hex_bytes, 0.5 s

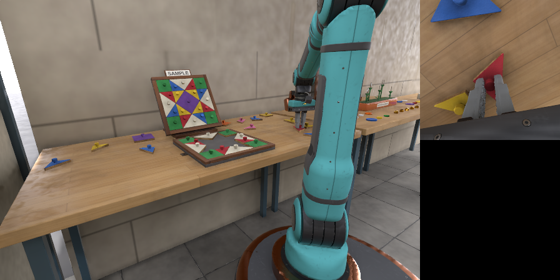R 420 263 1029, 0 100 0, -99 0 -17, 15. Camera 286, -1 29 96, 100 4 0

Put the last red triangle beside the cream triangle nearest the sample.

81F95F54F8007F084FE42
